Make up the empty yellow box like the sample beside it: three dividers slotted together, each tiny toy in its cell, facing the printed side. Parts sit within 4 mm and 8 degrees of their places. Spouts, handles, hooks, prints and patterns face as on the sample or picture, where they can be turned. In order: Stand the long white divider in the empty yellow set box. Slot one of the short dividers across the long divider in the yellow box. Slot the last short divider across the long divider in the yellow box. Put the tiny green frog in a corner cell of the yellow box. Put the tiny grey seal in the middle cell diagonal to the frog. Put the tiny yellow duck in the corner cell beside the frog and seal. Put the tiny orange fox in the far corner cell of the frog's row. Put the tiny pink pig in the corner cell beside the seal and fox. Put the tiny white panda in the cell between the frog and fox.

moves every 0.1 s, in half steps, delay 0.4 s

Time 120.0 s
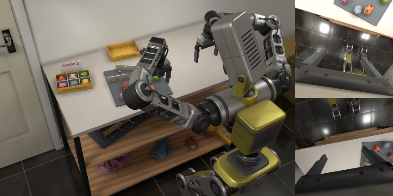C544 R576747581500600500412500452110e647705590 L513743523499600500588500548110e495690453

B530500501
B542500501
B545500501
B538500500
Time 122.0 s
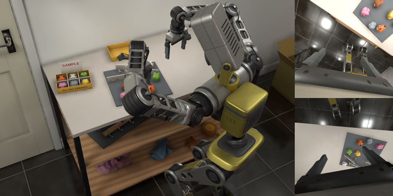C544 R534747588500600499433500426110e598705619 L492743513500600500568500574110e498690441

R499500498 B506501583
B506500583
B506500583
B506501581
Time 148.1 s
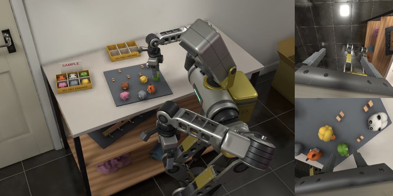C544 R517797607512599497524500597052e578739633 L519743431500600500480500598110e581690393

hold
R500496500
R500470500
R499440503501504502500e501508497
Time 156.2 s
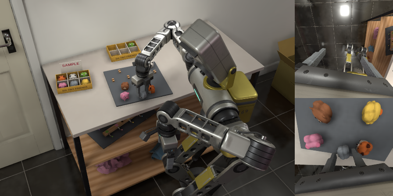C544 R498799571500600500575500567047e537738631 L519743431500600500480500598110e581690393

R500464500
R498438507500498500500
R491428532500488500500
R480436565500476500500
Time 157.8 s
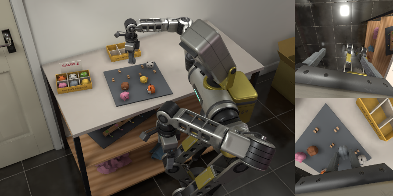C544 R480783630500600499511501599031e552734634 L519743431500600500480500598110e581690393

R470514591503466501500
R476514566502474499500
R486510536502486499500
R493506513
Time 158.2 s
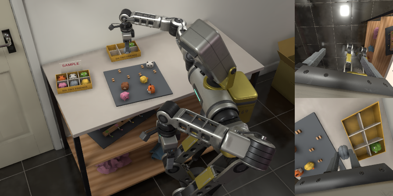C544 R472784656500600499479501598031e540736632 L519743431500600500480500598110e581690393

hold
R498500501503500501500
hold
hold
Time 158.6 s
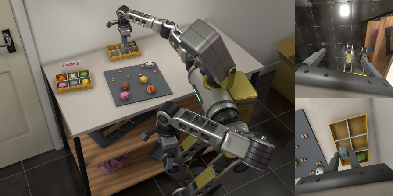C544 R469786665500600499468501595031e532737629 L519743431500600500480500598110e581690393

R499524496
R501548496
R501556497
R499550498500498500500
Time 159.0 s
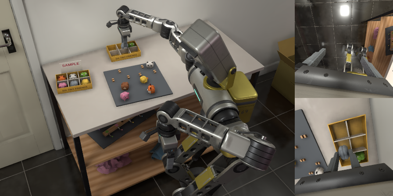C544 R469786665500600500468500595031e532737630 L519743431500600500480500598110e581690393

R497536499
R498522501
R500510500
hold
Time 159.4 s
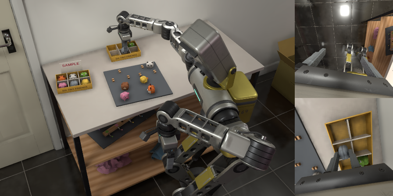C544 R469797664500600500467500594031e533739630 L519743431500600500480500598110e581690393

hold
hold
R500500500500500500507
hold
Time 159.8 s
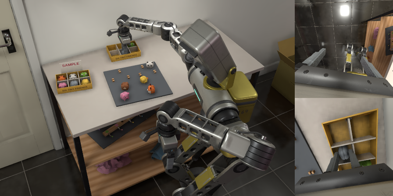C544 R469800664500600500467500594031e532739630 L519743431500600500480500598110e581690393

hold
hold
R500484500
R500452500
R508438485500492500500
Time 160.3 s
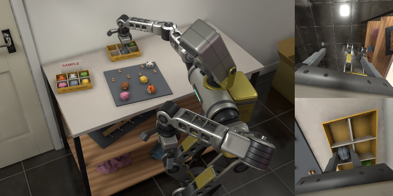C544 R469800664500600500467500594038e532739630 L519743431500600500480500598110e581690393

R523454453500478500500
R534476429500466500500
R541492416499458498500
R546502411499456498517
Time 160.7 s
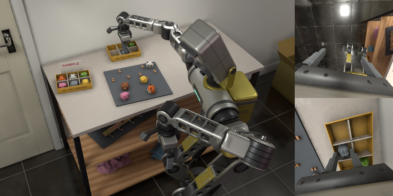C544 R470792663500600500465500593038e534738630 L519743431500600500480500598110e581690393

R545506409497454499500
R544506407497454499500
R543506407498454501500e543496503
R545506409498456501500e538496501
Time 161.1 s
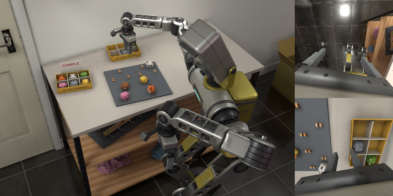C544 R478789646500600501439499580038e549733634 L519743431500600500480500598110e581690393

R543506409499456498500e527492500
R543506409499454498500e521494500
R543504409497454499500e519498500
R540504419497460499500
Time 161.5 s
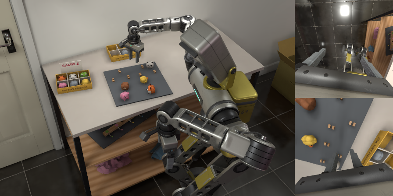C544 R487790626499600500416499555045e559731635 L519743431500600499480500598110e581690393

R531504436500468500500
R519502461500480500500
R507502483
R501502496497498499500
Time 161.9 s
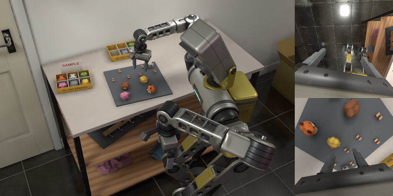C544 R496791607500600500403500525055e563730635 L519743431500600499480500598110e581690393

R500500500
hold
hold
R500516500500502500500
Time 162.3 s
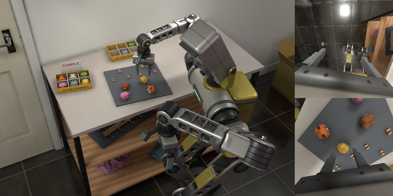C544 R499791602500600500401500516055e563730635 L519743431500600500480500598110e581690393

R500530500
R500536500500502500500
R500534500
R500522500
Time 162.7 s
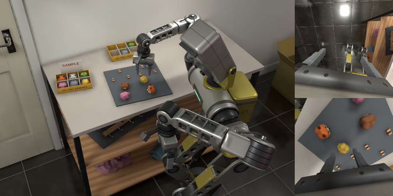C544 R499792602500600500401500516055e563730635 L519743431500600500480500598110e581690393

R500508500500500500478
hold
hold
hold
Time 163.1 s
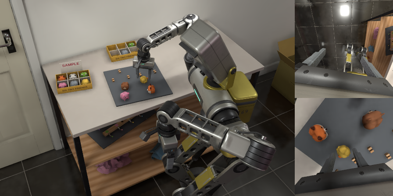C544 R499799602500600500402500517055e562729635 L519743431500600500480500598110e581690393

R500496500
R500470500
R499440504501502502500
R496426520501516502500
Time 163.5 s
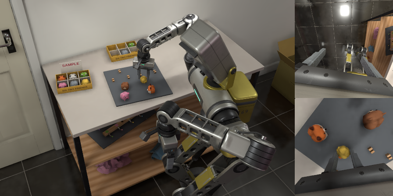C544 R499799602500600500401500517037e562729635 L519743431500600500480500598110e581690393

R492432540500532500500e510506499
R484460564499550498500
R481488581500562500500
R481500588500568500500
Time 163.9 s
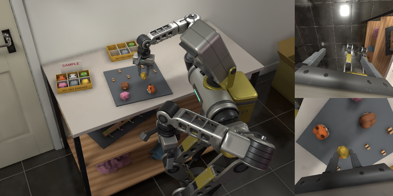C544 R499788604499600500402499522034e564729634 L519743431500600500480500598110e581690393

R481500588500570500500
R480500586500568500500
R479502588500568500500
R479502588502568499500e482508501
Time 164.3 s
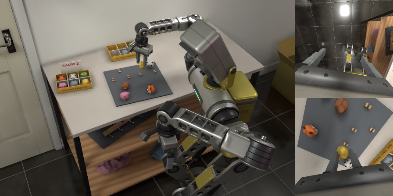C544 R495783620500600500421500561033e566729634 L519743431500600500480500598110e581690393

R481502588503568501500e473510502
R480502586503568501500e469508501
R481502588500568500500e466512500
R479508588500568500500
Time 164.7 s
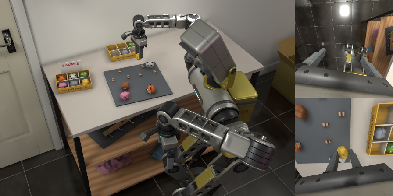C544 R491783639500600499462501593033e563729634 L519743431500600500480500598110e581690393

R480512584502566499500
R484514570502556499500
R487512552503542501500
R492508530503522501500
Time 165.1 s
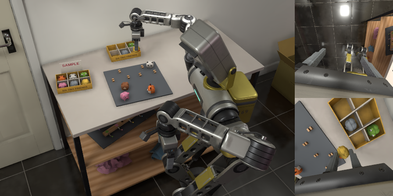C544 R487784658500600499513501599033e555732635 L519743431500600500480500598110e581690393

hold
hold
hold
R499522498
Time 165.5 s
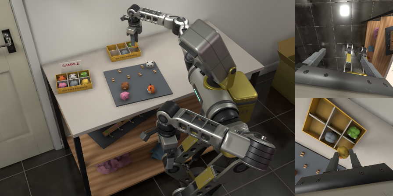C544 R484787670500600500544500590033e547734634 L519743431500600500480500598110e581690393

R499546498
R499554498
R499550498
R500536500
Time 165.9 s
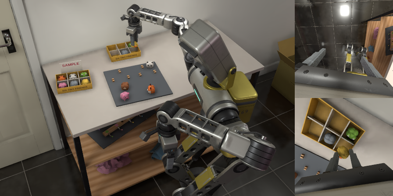C544 R484788670500600500544500590033e547734634 L519743431500600500480500598110e581690393

R500520500
R500508500
hold
hold
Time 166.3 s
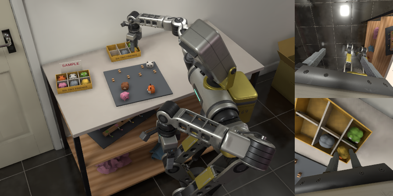C544 R484799670500600500544500590033e546734634 L519743431500600500480500598110e581690393

hold
R500500500500498500508
hold
R500500500500500500500
hold
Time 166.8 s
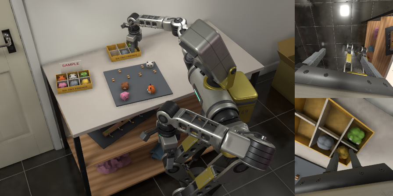C544 R484800670500600500544500590033e546734634 L519743431500600500480500598110e581690393

R500482500
R500452500
R506440479499498498500
R516454445501492496500
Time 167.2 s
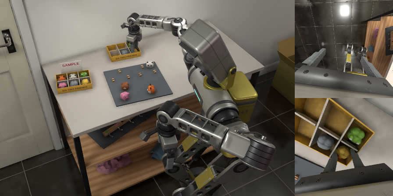C544 R484800670500600500543500590041e546734634 L519743431500600500480500598110e581690393

R525474413500486494500
R531492396500484492500e549486504
R533502389499482490511e542494502
R532506387497482490500
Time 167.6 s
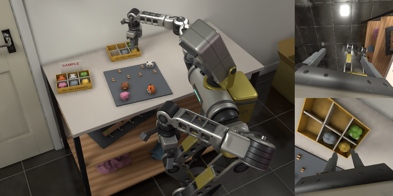C544 R486790664501600500541499591041e551732634 L519743431500600499480500598110e581690393

R534504387497482490500
R534504385497482490500
R534504385497482490500
R534506385496482489500
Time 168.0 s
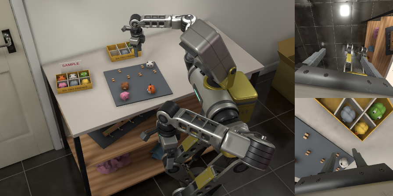C544 R492789641507600501528497596052e560730635 L519743431500600499480500598110e581690393

R534506385495482489500
R532504386495482491500e473516502
R534504387495482491500
R533504389495484489500
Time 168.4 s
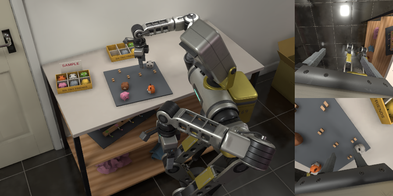C544 R499790616514599502515496599052e561728634 L519743431500600499480500598110e581690393

R529504403497486490500
R522502428498488492500
R514502456
R505502482497498499500
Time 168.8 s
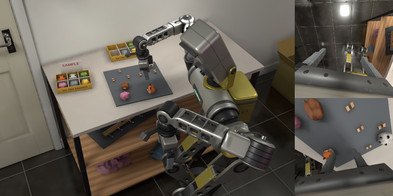C544 R506790592521598501502498600052e553732634 L519743431500600499480500598110e581690393

R501500496
hold
hold
R498510501
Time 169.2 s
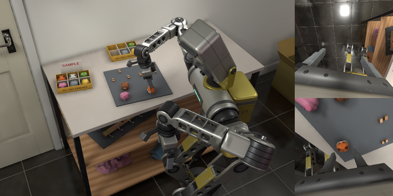C544 R509791581524597502496499600052e545734633 L519743431500600500480500598110e581690393

R497518499
R497522499
R500520500
R500514500
R500506500498500501478
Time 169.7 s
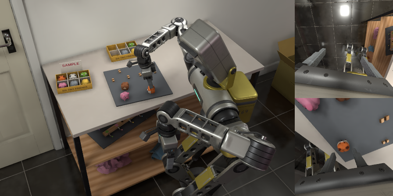C544 R509792581524597501496500600052e545734633 L519743431500600500480500598110e581690393

hold
R500500500500500500500
hold
R500494500
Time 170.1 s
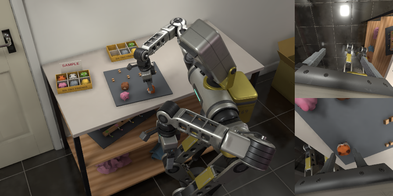C544 R509796581524597501496500600050e545734633 L519743431500600500480500598110e581690393

R501470502
R497442505500498500500
R487428525499486503500
R474430552497472503500
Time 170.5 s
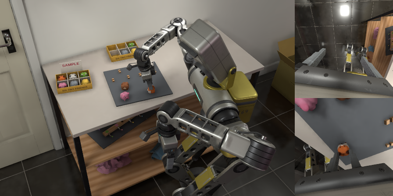C544 R509796581524597501496500600031e545734633 L519743431500600500480500598110e581690393

R460456581495456506500
R450484601496444508500
R444498611498440507500e522500504
R443500614498438507500
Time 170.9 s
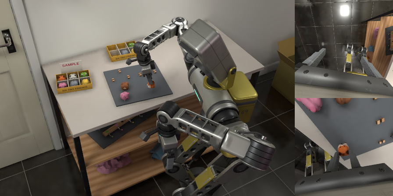C544 R507783585523597502488501599030e548733634 L519743431500600500480500598110e581690393

R443500614500436506500
R443500614502436506500
R441500613503438503500
R441500613503438503500
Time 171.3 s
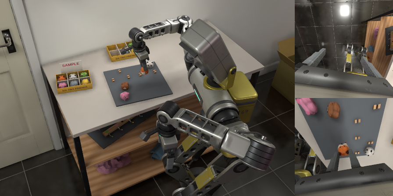C544 R496779607516599506450503587030e553732634 L519743431500600500480500598110e581690393

R441500614505436503500
R441498614508436504500
R441498613507436502500
R443500612509436501500
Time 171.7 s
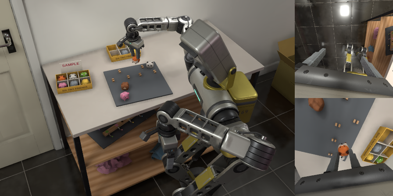C544 R484779632509599512416501555030e550732634 L519743431500600500480500598110e581690393

R444500609511440501500
R446498603511444501500
R453500586510452499500e424506471
R463502564510464499500e432496469 Le500494500
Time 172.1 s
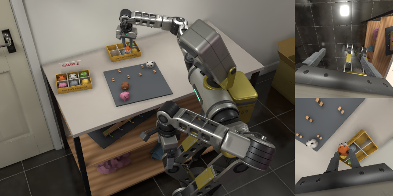C544 R472778656500599517401498511030e541735632 L519743431500600500480500598110e581690393

R478500536508480500500
R491500513504492499500
hold
R498500501
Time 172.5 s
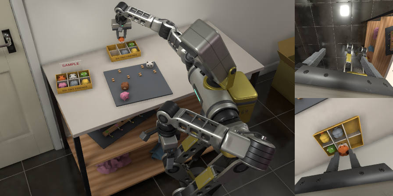C544 R463778676493598521404499473030e525737627 L519743431500600500480500598110e581689393

R498500501503500501500
hold
hold
hold
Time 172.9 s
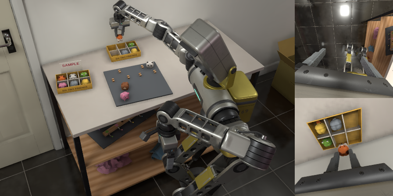C544 R461778679492597522406500467030e523736625 L519743431500600500480500598110e581689393

B500500508
B500500524
R497500497 B500500542
L501500497 B500500555
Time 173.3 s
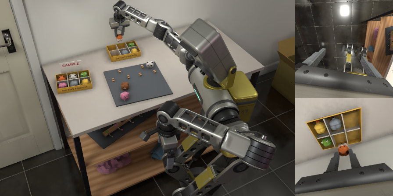C544 R461778679492597523406500467030e524737626 L519743431500600500480500598110e581689393

R497498497 B500500560
B500500556
R500500500 B500500545
B500500529
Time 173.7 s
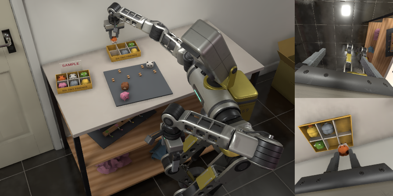C544 R446778668490597522409500459030e511737618 L526743426500600499471500596110e594690394

R501502504 B502500511
R504500505 L499500503 B512500501
B525500498
B533500500
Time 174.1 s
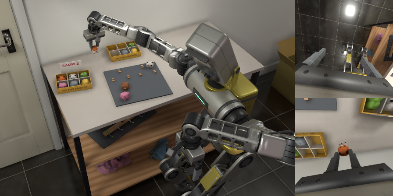C544 R423778644487597521416500445030e496737607 L540743418500600500457500590110e610690396

R495502497 B529500500
B515500500
B502500491
B498500475
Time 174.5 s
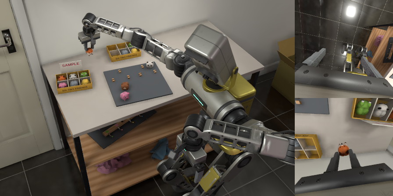C544 R416778641486597520417500445030e488737603 L535743415500600499456500590110e602689392

R503500503 B498500457
R501502502 L496500499 B500500445
R503500503 L498500501 B500500440
B500500443
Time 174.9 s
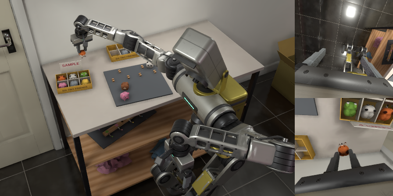C544 R413778641487597521416500446030e488736604 L528743413500600500458500591110e595689390

B500500453
B500500469
R497500497
R494500495 L501500497
